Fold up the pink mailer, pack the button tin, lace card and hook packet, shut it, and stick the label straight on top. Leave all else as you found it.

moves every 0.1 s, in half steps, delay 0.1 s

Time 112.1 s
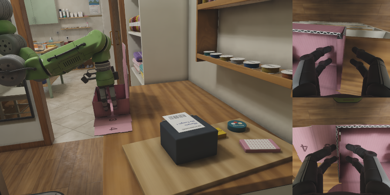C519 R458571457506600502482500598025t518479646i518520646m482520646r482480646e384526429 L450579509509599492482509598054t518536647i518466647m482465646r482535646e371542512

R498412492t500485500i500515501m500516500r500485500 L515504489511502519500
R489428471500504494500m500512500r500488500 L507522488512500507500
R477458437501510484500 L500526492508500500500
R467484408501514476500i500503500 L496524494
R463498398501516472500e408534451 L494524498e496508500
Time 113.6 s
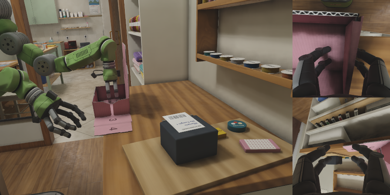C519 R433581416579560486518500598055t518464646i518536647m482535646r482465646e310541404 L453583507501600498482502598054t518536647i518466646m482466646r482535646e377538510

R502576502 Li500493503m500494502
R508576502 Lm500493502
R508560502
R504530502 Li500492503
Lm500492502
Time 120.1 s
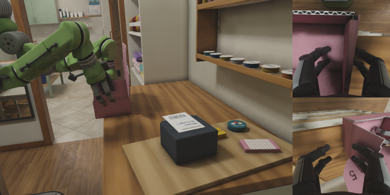C519 R460560445525590537484466593055t518464646i518535647m482536646r482465646e374534416 L453583507501600497482503598055t518536647i518465646m482463647r482535646e377537510

R494510540 Li500485502m500502501
R494512540 Lm500503501
R494516542i500506501
R494522542i500510502
R494526538i500512502 Li500484502
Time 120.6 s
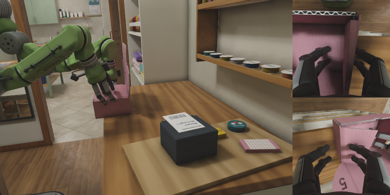C519 R458562454525589537484466593048t518464646i518529645m482536646r482465646e373535418 L453583507501600497482503598055t518536647i518465646m482463647r482535646e377537510

R495528530498500500500i500511502
R497530522494500498500 Lm500504500
R501532514490500498500 Li500484502
R502534508488500497500t500502500i500499500m500497500r500502500
R502532502488500497500t500503500i500496499
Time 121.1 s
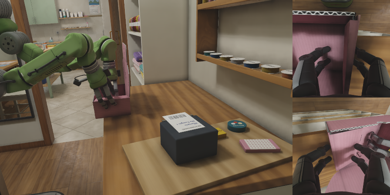C519 R458570460525591533483471594061t518464646i518541647m482536646r482465646e372537420 L453583507501600497482503598055t518536647i518465646m482463647r482535646e377538510

R500532500490500498500m500496500r500505500 Lm500505500
R500530498492500500500t500505500i500492499m500492499r500508499 Li500483502
R498532498492500500500t500506499i500491499m500491498r500510498
R500530498490500500500t500507499i500491499m500492498 Lm500506500
R500528498488500501500t500507499i500493499m500494499r500507499
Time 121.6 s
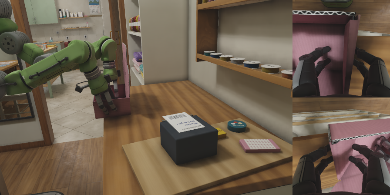C519 R458578459527593524483480596046t518470646i518533646m482526645r482473645e370539422 L453583507501600497482503598055t518536647i518465646m482463647r482535646e377537510

R500518498t500506499i500494500m500495500r500507499
R500508496t500507499i500493500m500492500r500509499
R502502496t500508498i500492499m500491498r500510498 Lm500507500
R502500496t500509499i500491499m500489498r500511498 Li500482502
R502498494t500509498i500491498m500488496r500512497
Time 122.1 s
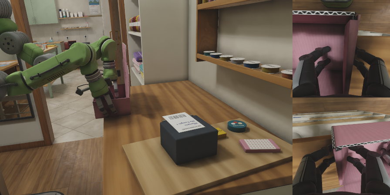C519 R458580458526594521483483597030t518477645i518524645m482520645r482480645e371539422 L453583507501600497483503598055t518536647i518465646m482463647r482535646e377537510

R502496494t500510498i500491498m500487496r500513497
R502494496t500510498i500489497m500486496r500514497 Lm500507500
R502494494t500510497i500488496m500485495r500514496
Rt500510497i500487496m500484495r500514495 Li500481502m500508500
R502494496t500510496i500486495m500482493r500515494
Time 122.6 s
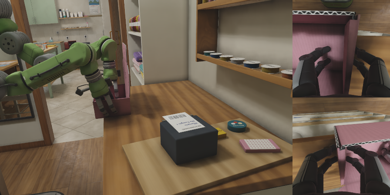C519 R458580457526594521483483597022t518482645i518520645m482518645r482484645e371539421 L453583507501600497483503598055t518536647i518465646m482463647r482535646e377537510

R500492496t500511496i500484494m500480492r500516493
Rt500512495i500483493m500479491r500517492 Lm500508500
R502490498i500482493m500478491r500518492
Rt500513495i500481492m500477490r500519492
R500496498t500514494m500478490r500520491
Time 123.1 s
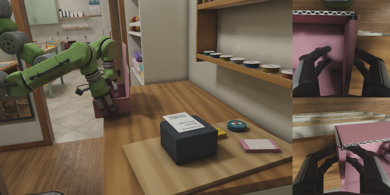C519 R458579456526594521483483597015t518483645i518515644m482514644r482485645e371539421 L453583507501600497483503598055t518536647i518465647m482464647r482535646e377537510

R500506498t500514494r500521490
R500510500t500514494m500481491r500521490 Lm500508499
R500512502t500517493i500485494m500480491r500524489 Li500480501
R498514504t500518492i500484493m500479490r500524488
R498520504i500483492m500477489r500525487 Lm500500501
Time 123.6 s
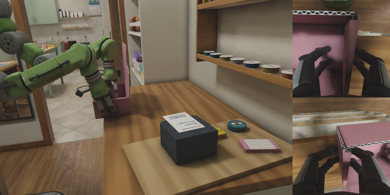C519 R458581456527594521483483597004t518488644i518508641m482510643r482490644e370540421 L453583507501600498482503598056t518536647i518464646m482470646r482535646e378537510

R498526504t500518491i500481490m500476487r500525486 Lm500496501
R498530504i500480489m500475487r500526486 Lm500495501
Rt500519491m500473485r500528484 Lm500494501
Rt500520490i500479489m500472484r500529483 Li500482502m500494501
Rt500521489i500478488m500471483r500530482 Li500483502m500493501
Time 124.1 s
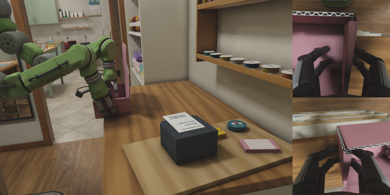C519 R459581456528594521483483597004t518489643i518508641m482510643r482490643e370540421 L453583508501600498482502598058t518536647i518461646m482468646r482535646e377537510

Li500485502m500493501
L494520496m500493501
R500522504 L496492498i500486502m500493501
R500516504 L498460500i500487502
R500510502 L506430502i500500501m500499500
R498504500 L506418502i500496498m500503499
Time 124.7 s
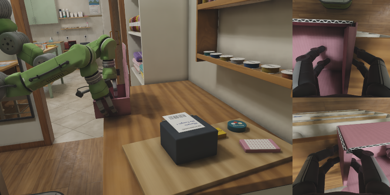C519 R459581456527594521483483597004t518489643i518509641m482510643r482491643e370540421 L452578508500600499482501598071t518536647i518449648m482461647r482535646e379535510

R498500500 L504416504i500504498
R498496500 L502414508t500497500i500506498m500505499r500497500
R496492500t500518491i500480489m500473485r500526485 L495410518t500496500i500510499m500505500r500496500
R496490500t500512495i500486494m500480491r500520491 L491406530t500495500i500512500m500507500r500496500
R496492500 L488400537t500495500i500512500m500504500r500495500
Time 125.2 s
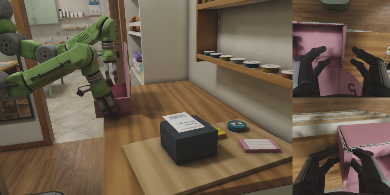C519 R459580456526594521483483597004t518489644i518509642m482510643r482490643e371539421 L453556510500600500482500598060t518533647i518457646m482466646r482533646e381519511

Rm500480490r500520490 L490400544500504500500t500495500i500512500m500504500r500496500
Rm500479489 L494414538500522498500t500495500i500512500m500504500r500496500
L501432530498542496500t500495500i500512500m500504500r500496500
L505454518498556496500t500495500i500505500m500504500r500496500
L507470510498560496500t500497500i500505500m500504500r500496500
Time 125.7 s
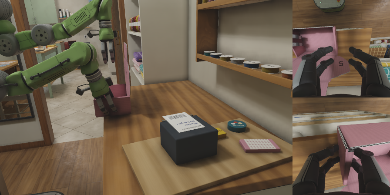C519 R459579456526594521483483597005t518489644i518509642m482510644r482490644e371539421 L452536519501600499497501600037t518526647i518473647m482472646r482528646e379502515

L510482504498562494500t500499500i500501500m500501500r500499500
L510484504496564494500t500496499i500508498m500506499r500494499
L510488502496564494500t501500500i500501500m500501500r500499500
L510488502498562494500t500498499i500503499m500503499r500497499
Re502502500 L512490501498562494500t500502501i500498501m500500501r500500501e506474506
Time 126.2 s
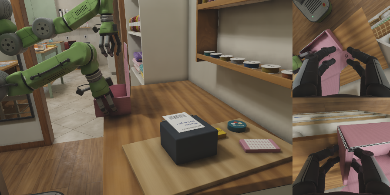C519 R459579456526594521483483597005t518489644i518509642m482510644r482490644e371539421 L455530521504600494556503583026t519521646i518479646m482477646r482523646e381495517

L512490501496564494500e512482507
Re504506500 L512490501496564494500i500498501e514486509
L510490502496562494500e516490507
L510490502496562494500e516488507
Re502500500 L510492502498560494500e516490507
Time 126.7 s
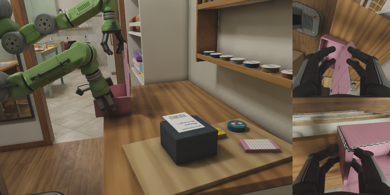C519 R459579456526594521483483597005t518489644i518509642m482510644r482490644e371540421 L459528521504599488592501539030t518523647i518478647m482477647r482523647e384490519

L506494500498538494500e512494505
hold
L496498498500502500500
hold
hold
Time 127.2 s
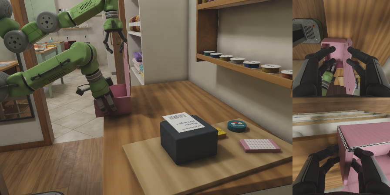C519 R459579456526594521483483597005t518489644i518509642m482510644r482490644e371540421 L460527521504599486599499517030t518523647i518478647m482477647r482523647e385489519

hold
hold
R496498498 L496498500
R496496498 L494498500
hold
hold
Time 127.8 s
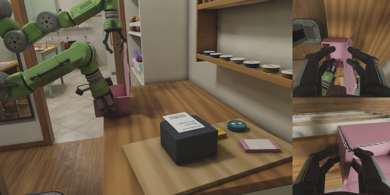C519 R459579456526594521483483597005t518489644i518509642m482510644r482490644e371540421 L460527521504599487598499517030t518523647i518478647m482477647r482523647e385489519

hold
R498498500i500485492 B501499501
B507493503
B515484507
B524474512
L507502490 B532466516
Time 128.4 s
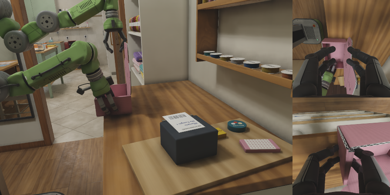C519 R462578455526594521482484597005t518489644i518509642m482510644r482490644e378540418 L462526521504599486598498519030t518523647i518478647m482477647r482523647e390489516

B540460519
B544456521
B546453523
B547452523
B545454522
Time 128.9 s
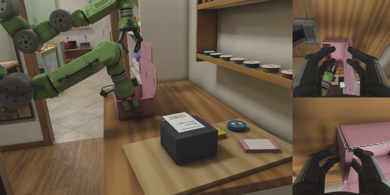C519 R489579447524594523475483595005t518489644i518509642m482510644r482490644e407540404 L484527512505599487597499526030t518523647i518478647m482477647r482523647e412489503

B541458520
B536463518
B530469515
B521478511
B511488506
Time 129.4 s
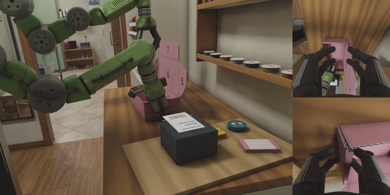C519 R512579442522594525468483593005t518489644i518509642m482510644r482490644e431540395 L503527507505599488595499532030t518523647i518478647m482477647r482523647e429489494

hold
hold
hold
hold
hold
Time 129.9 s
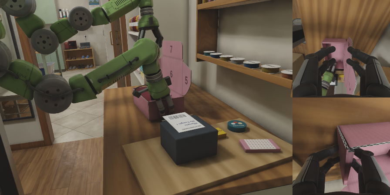C519 R512579443522594525468483593005t518489644i518509642m482510644r482490644e432540394 L503526508506599487594498533030t518523647i518478647m482477647r482523647e430489493

hold
hold
Re497494497
hold
hold
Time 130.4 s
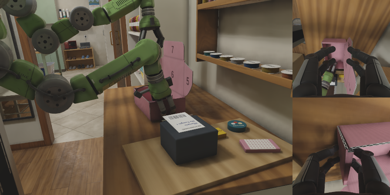C519 R514579442522594525468483593005t518489644i518509642m482510644r482490644e432540394 L505527507506599487594499533030t518523647i518478647m482477647r482523647e430489493

R491504494e500514498
R488510489500502500500e493516494
R490510490e491510494
R495506495t500510495i500488494m500484492r500515492
Rt500503499i500496499m500494498r500505498
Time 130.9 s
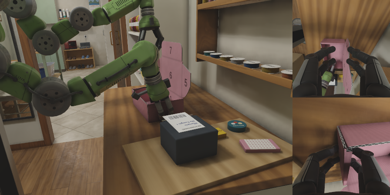C519 R512581441522594525468483593005t518489644i518509642m482510644r482490644e430542393 L504527507506599487594499533030t518523647i518478647m482477647r482523647e430489493

Rt500499500i500501500m500501500r500499500
R497506497t500499500i500501500m500501500r500499500
Rt500498500i500502500m500502500r500498500
Rt500498500i500502500m500502500r500498500
Rt500494501i500506501m500506501r500492501
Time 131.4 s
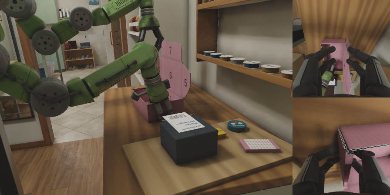C519 R512581441522594525469483593009t518487644i518512643m482513644r482489644e430542393 L504527507506599487594499533030t518523647i518478647m482477647r482523647e430489493

Rt500491501i500511502m500510501r500489501
Rt500490502i500511503m500510502r500489502
Rt501490502
Rt501491502i500504502m500504501r500496501
Rt501492502i500502501
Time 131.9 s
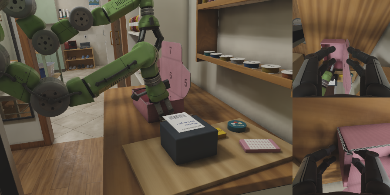C519 R511581441522594525469483593029t518478645i518523645m482523646r482477646e430542393 L504527507506599487594499533030t518523647i518478647m482477647r482523647e430489493

Rt500492501r500498500
Rt500493501i500501500m500501500
Rt500493501
Rt500494502
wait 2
R498462498
R498422498
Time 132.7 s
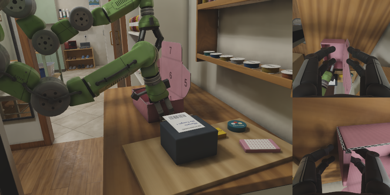C519 R511579441522594524469483593039t518470647i518525646m482526646r482474646e430541393 L504527507506599487594499533030t518523647i518478647m482477647r482523647e430489493

R500396498t500501500
R499400494t500500499i500505500m500505500r500496500
R509416469498502498500t500499499i500506500m500506500r500494500
R521436439495504495500t500500499i500504500m500504500r500497500
R530464414493506492500t500495500i500507500m500507500r500493500
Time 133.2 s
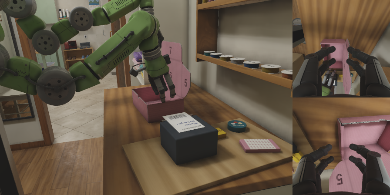C519 R513557436524594524469484594045t518469647i518530646m482530647r482470646e435535395 L504527507506599487594499533030t518523647i518478647m482477647r482523647e430489493

R539484404494508491500t500498500i500503500m500503500r500497500
R554496407494510489500t500492500i500508500m500508500r500492500
R570498421492510488500t500498500i500502500m500502500r500497500
R585500445492508490500t500493500i500507500m500507500r500493500
R599500466492508490500t500491500i500510500m500510500r500490500
